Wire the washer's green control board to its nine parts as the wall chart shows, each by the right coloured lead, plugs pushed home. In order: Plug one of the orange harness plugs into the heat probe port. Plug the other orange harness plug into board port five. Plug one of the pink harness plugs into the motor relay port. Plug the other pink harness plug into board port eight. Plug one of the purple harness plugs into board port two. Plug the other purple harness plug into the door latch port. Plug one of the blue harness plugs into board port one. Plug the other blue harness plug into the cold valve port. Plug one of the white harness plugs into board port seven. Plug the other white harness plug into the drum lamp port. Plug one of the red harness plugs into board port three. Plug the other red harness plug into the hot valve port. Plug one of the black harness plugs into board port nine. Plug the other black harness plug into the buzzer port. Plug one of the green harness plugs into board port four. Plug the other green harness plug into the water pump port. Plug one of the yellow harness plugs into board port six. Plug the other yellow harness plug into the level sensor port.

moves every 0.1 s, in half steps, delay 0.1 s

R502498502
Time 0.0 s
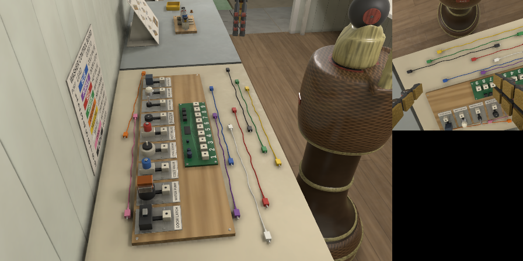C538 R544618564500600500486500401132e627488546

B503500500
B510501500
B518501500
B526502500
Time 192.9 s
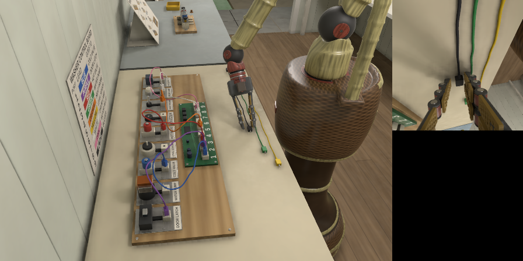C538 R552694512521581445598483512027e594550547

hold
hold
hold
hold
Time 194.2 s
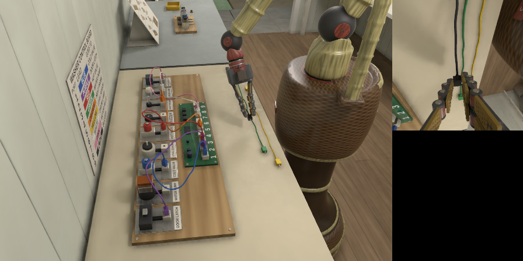C538 R553681517527588460596479518016e600539545

R489468546552474502500
R489474542552474506500
R487476542550474511500
R483480540550474515500
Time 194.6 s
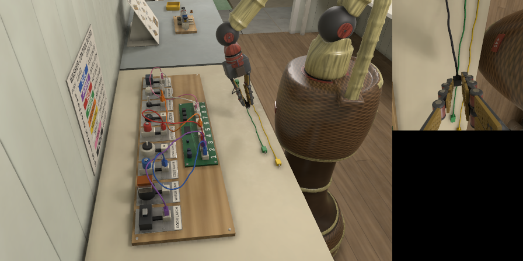C538 R551675525531595495593472525016e601533540

R479482537547474519500
R477486533545474523500
R473488533543472525500
R471488531541470527500
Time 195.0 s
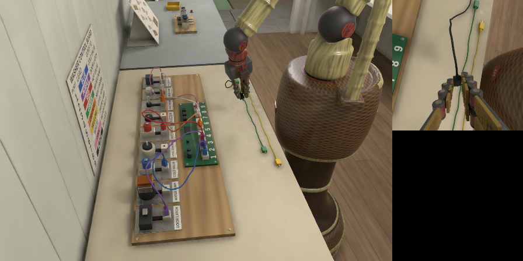C538 R546671534514592536590473534016e604533535

R467490527537466531500
R463492523533464533500
R461494521527460533500
R455494519521456533500
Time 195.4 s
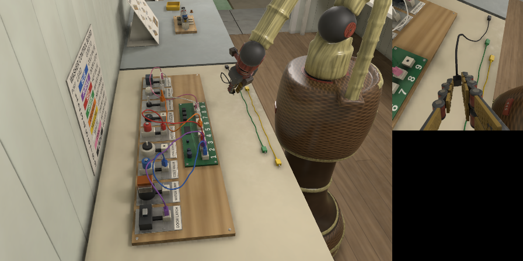C538 R539669539488581558586480546016e608536533

R453496517517454531500
R450498511513452528500
R446500506509448526500
R442502502501446520500
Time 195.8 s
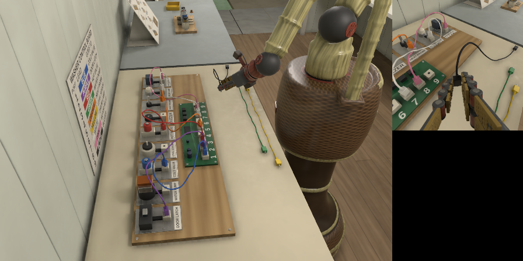C538 R528669542449563558569490572016e615541535

R440506498498446514500
R444512496496450508500
R448516496494454504500
R456520497494464500500
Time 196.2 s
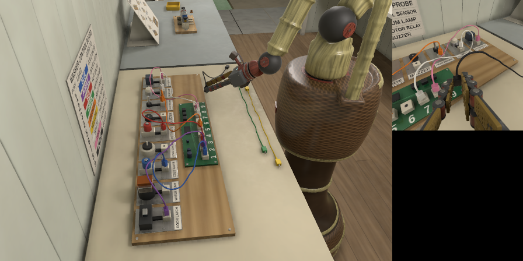C538 R514671542425556534539497592016e616542539

R466524499494474498500
R478522499496484498500
R488516502498492500500
R496508502
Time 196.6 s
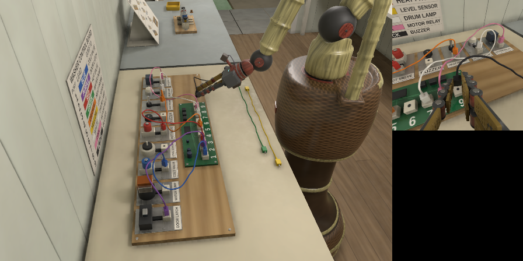C538 R506676541420558516519500598016e609543541

hold
hold
hold
R502500502e486498498
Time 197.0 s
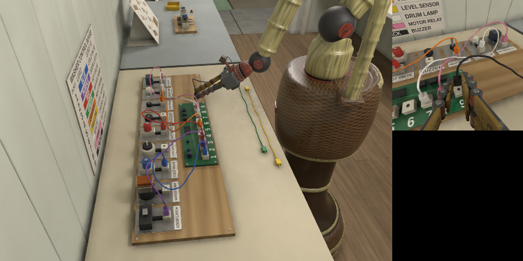C538 R505677541420558515518500598016e608544541

R502504504
R502506504
R504510504
R504508502
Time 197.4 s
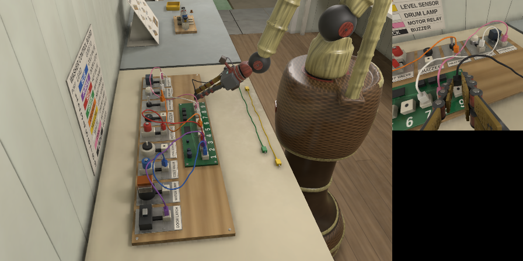C538 R505678542420558515518500598016e605544540

R502508502
R502508502
R502508502
R504508502
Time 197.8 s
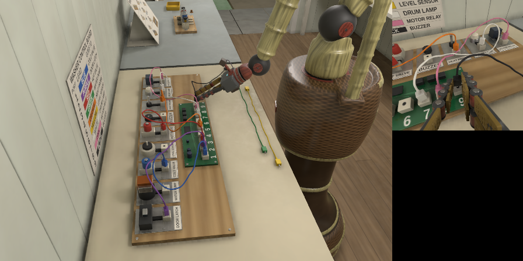C538 R505681542420558515518500598016e602545540

R504508502
R504508502
R504510502
R504514502
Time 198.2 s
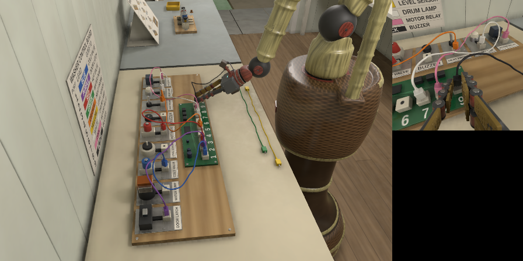C538 R505682542419557515518500598016e600546539

R506516502
R506518502
R506520502
R506514504
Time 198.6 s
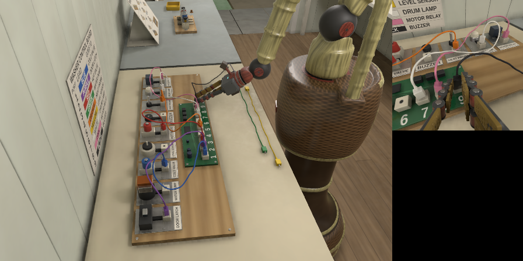C538 R505684542419556515518500598016e598548539

R506512504
R506508504
R504504502
R504498502
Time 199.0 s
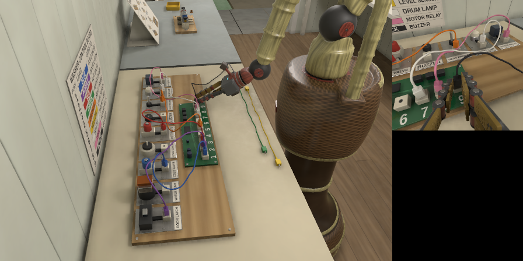C538 R505684542419556515518500598016e598548539

hold
hold
R504496502500500500500
hold
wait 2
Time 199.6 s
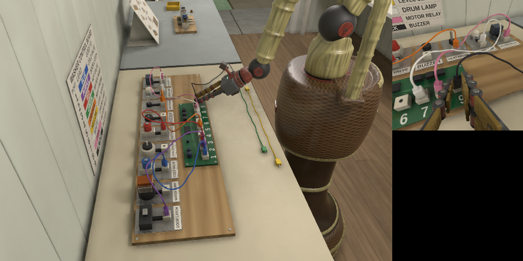C538 R505684542419557514518500598016e598547539

hold
hold
hold
hold
R502496502500500500511
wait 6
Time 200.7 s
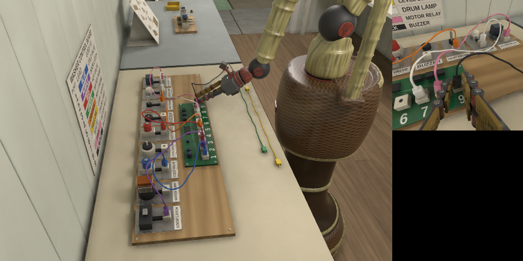C538 R505684542420558514518500598020e598547539

hold
hold
hold
R516488500
R530478499498504500500
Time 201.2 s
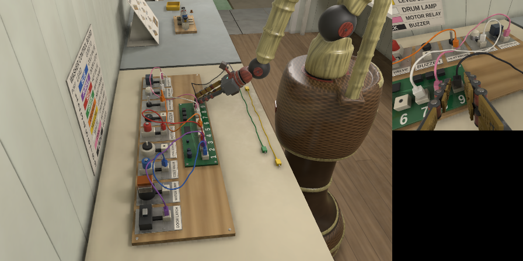C538 R506684542420558515518500598027e598547539

R546458501490516502500
R556446508480530505500
R553446524470548511500
R543456539461560517500
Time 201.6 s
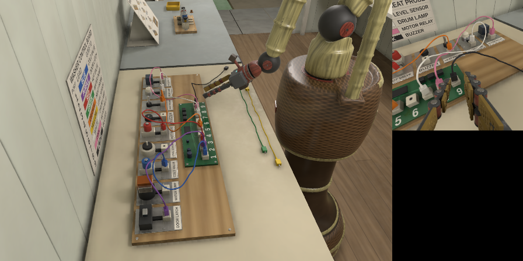C538 R514676542420558519529508595027e606540539

R531468551459566519500
R524478557457568521500
R520484561459570523500
R520486563461570525500
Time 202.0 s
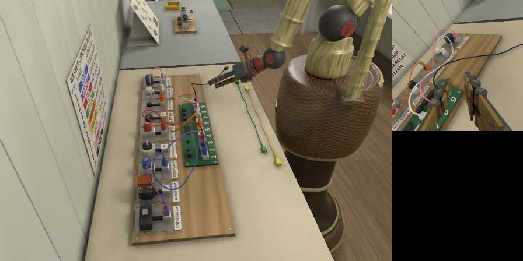C538 R522669553427556540567543561027e613535539

R520490565461568529500
R520492567461568531500
R520494569463568531500
R518494567465568533500
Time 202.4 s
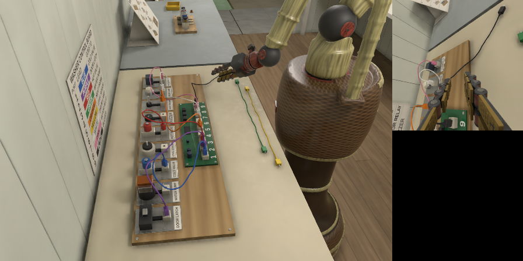C538 R525667567440556557572568509027e614536540

R516496567469568535500
R516498568469568535500
R518498569471568537500
R518498569473568539500
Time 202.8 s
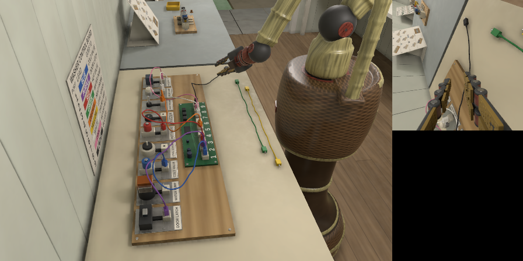C538 R528667581457558569545580460027e614539542

R518500569475568539500
R518500569475568539500
R516500568477568541500
R516502568479568541500
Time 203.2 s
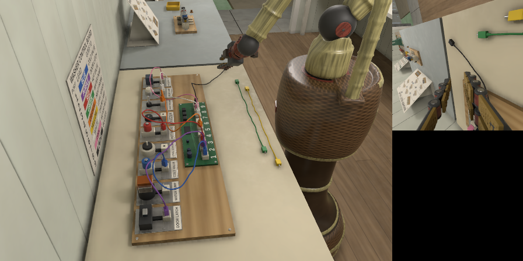C538 R531668595475562574495576435027e612541544

R516504568481568541500
R514502566483568542500
R516502567485568542500
R516504567487568542500
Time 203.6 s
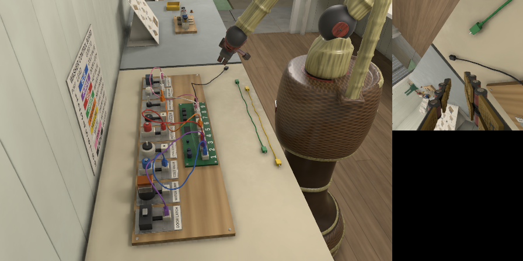C538 R534669609492568573442557441027e608543548

R514504564489570542500
R514506562489570540500
R514508560491570540500
R514510558493568540500
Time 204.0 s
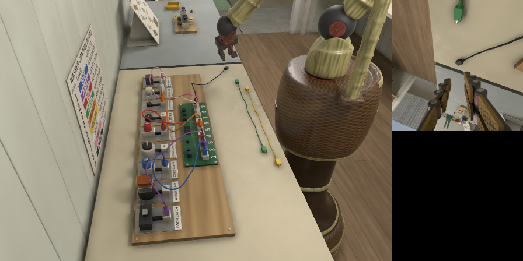C538 R537671623508574566407530478027e603545553

R513514550493564536500
R509520542495558532500
R507530528497544524500
R506538516498530516500
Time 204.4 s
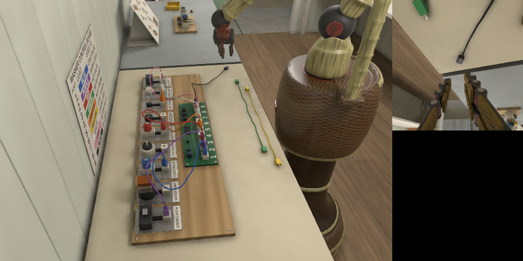C538 R539674632516580558402507518027e598549560

R504534506500516508500
R502522500
R502510498
R502500498500498502500
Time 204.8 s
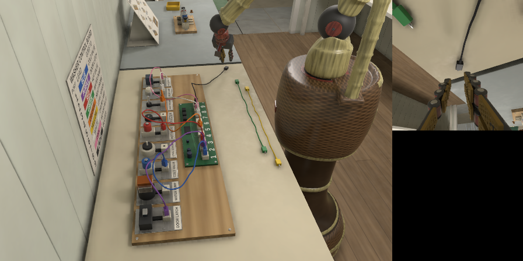C538 R539682634519582554405501532027e594553563

hold
R502496500
R502498500
R500502500500504500500
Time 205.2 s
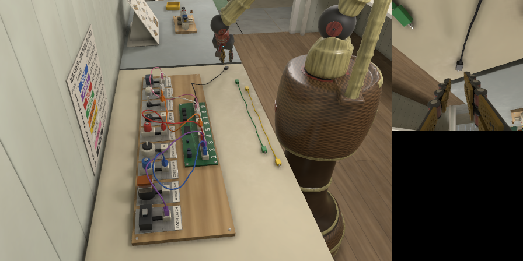C538 R539682634518582554405500532027e594553563

R500508502500508500500
R500518504500514500500
R500526506500518500500
R498530506500518500500
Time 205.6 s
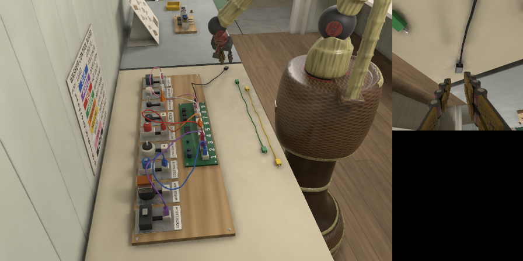C538 R539685635523582553408500539027e591555565

R498530504500516500500
R500524502500510502500
R502518502500506502500
R504512500
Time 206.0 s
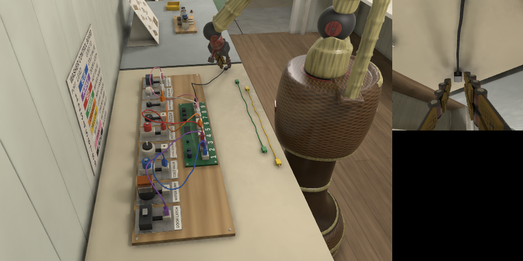C538 R538692636528582550412500548027e585560568

R502506500
hold
hold
R502500498500500500473
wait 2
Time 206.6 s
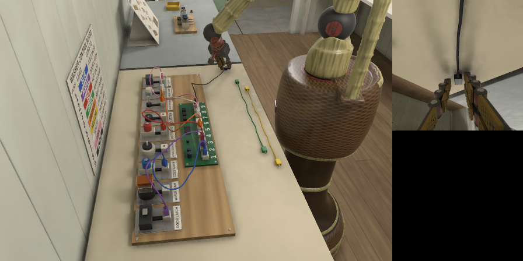C538 R538693636528582550413500549027e584562569

hold
hold
hold
hold
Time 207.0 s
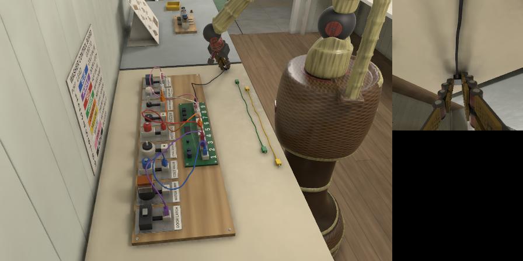C538 R538693636528582550413500549017e584562569

hold
hold
hold
R502484496
R500466494498500500500
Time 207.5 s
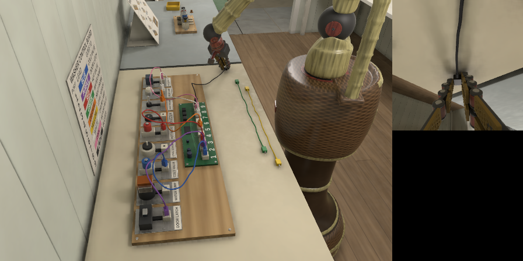C538 R538693636528582550413500549016e584562568

R490438486494502504500
R485416474488504508500
R479402461480504511500
R473400451474504513500
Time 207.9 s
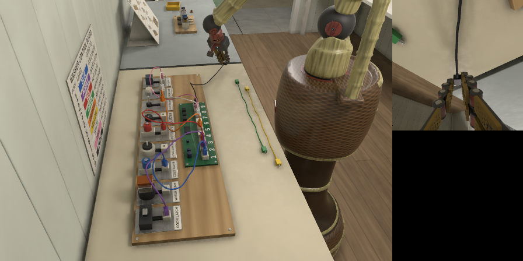C538 R536682633526585546413499550016e588554566

R468402445470504515500
R464406439468504515500
R460412435465504517500
R458418431463502521500
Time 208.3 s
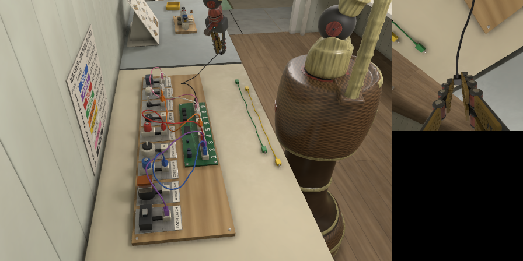C538 R530662622516595528414500551016e597540562

R458424427463500523500
R456428423463500523500
R452436419461500525500
R448444416461500527500
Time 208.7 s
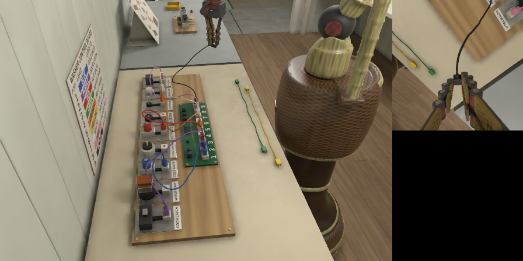C538 R520647606501600504415499552016e603532559

R448454414461502527500
R447460410461502527500
R447468408463502529500
R445476406463504529500
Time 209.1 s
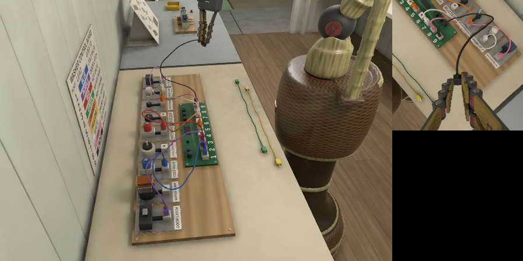C538 R509637588483596477415497553016e606530558

R445486402465508529500
R443494402467510527500
R445504402469512525500
R445514402471514523500
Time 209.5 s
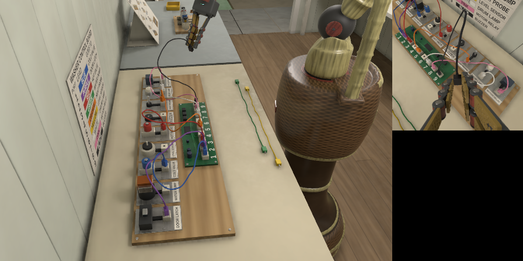C538 R497634568464583457419495558016e607531556

R447528404473516521500
R451540407477518519500
R455556413480520515500
R460568421484520512500
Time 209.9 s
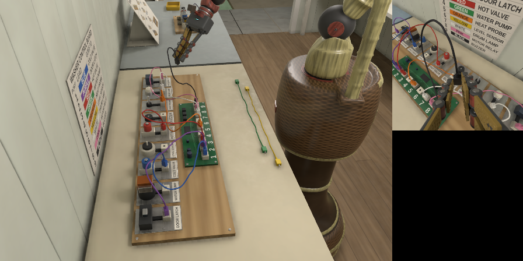C538 R485640547448567448426495568016e604537554

R466584431486520508500
R472592441490518506500
R477592455494514504500
R481588467496512502500
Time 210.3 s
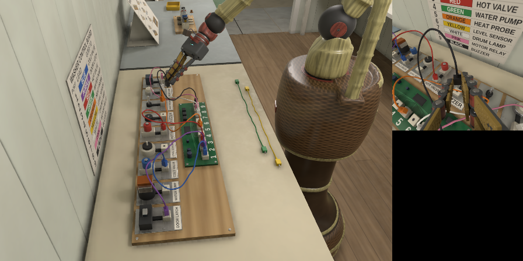C538 R476657532437559449436499577016e597548552

R487576480496508502500
R490562492498506502500
R496542498
R498524500
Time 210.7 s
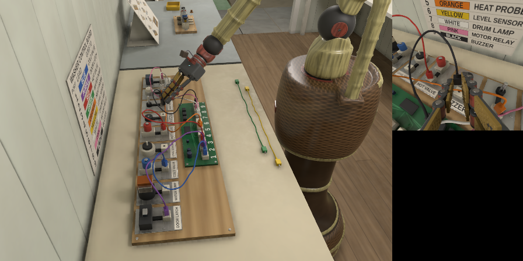C538 R472674527434557452441500581016e587556551

R500510500
hold
hold
hold
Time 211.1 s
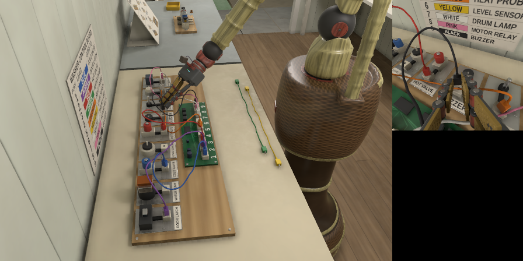C538 R472678526433557452442500581016e584558551

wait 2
R502500502498500500500
R502506504498500498500
R502508504498500498500
R502508502
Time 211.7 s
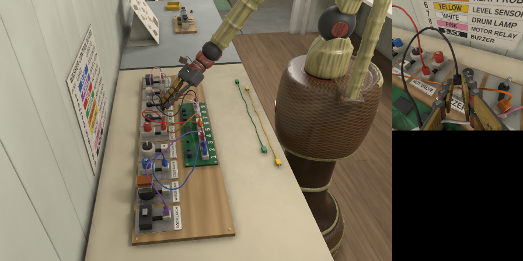C538 R471679527434557452442501581016e583558551

R504508502498500500500
R504508502
R502508502
R502508500
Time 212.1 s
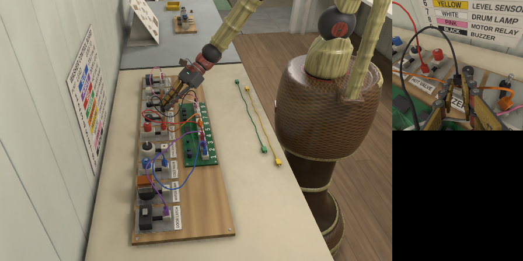C538 R471682527434557451441502581016e582560552

R504508500
R504508500
R504510500
R506512500
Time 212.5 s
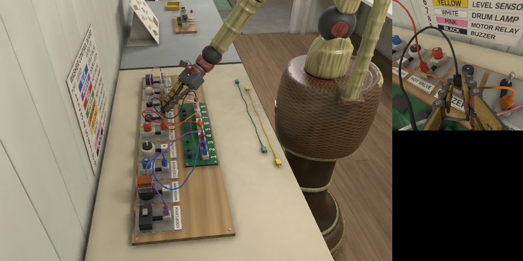C538 R471683527434556451442502581016e581561552

R506516500
R506518500
R506520498
R506520498
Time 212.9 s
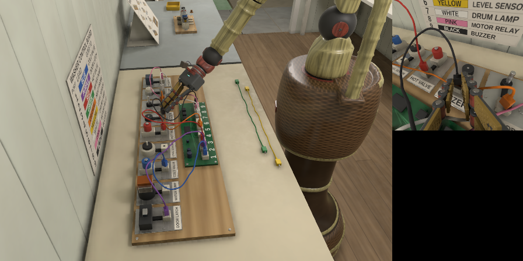C538 R471684527433555450441502581016e580562552

hold
R506514498
R506508500
R504504500
R504502500
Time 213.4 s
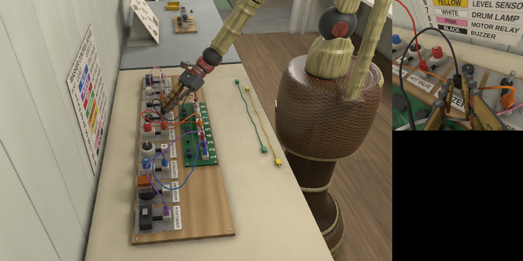C538 R471684527433556450441502581016e580562552

hold
hold
hold
R504490500
R504476500
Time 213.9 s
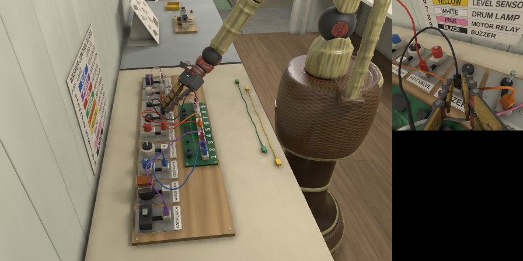C538 R471684527434557451441502581016e580562552

R506450498
R508424496500500502500
R514416488
R519418479502500502500
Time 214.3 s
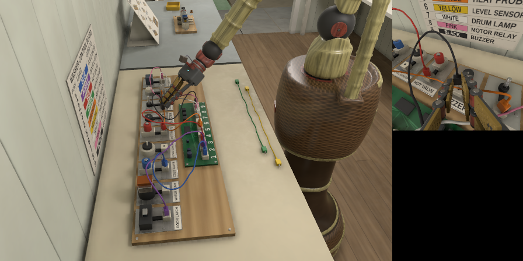C538 R472678527434557452442502581016e584555551

R529434459
R540460443500500500500
R542502443
R535538455
